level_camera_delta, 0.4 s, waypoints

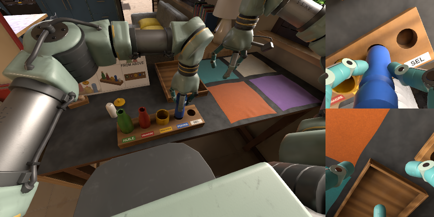R 256 276 439, 0 100 0, -96 0 -28, 74, tips 0 -45 146, 39 22 147, -39 23 146. L 75 357 320, 0 100 0, 96 0 28, 29, tips 0 19 146, 21 -13 146, -21 -12 147. Base. Head -16 50. Camera 475, 0 77 64, 100 0 0

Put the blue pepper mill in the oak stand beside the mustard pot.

R500500500500500500499t500500500i500500500m500500500 L499502500500500500485t500489495i483507492m518509492 B500500500
